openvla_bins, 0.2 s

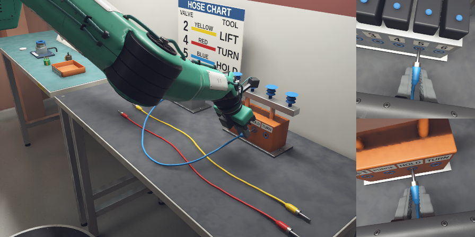R 199 42 1017, 42 60 68, 61 37 -70, 14. L -27 -90 1270, 41 61 68, 61 38 -70, 13. Base. Camera 581, 0 -88 -47

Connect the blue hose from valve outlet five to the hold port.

129 128 129 128 128 128 0 129 128 128 128 128 128 0 128 128 128
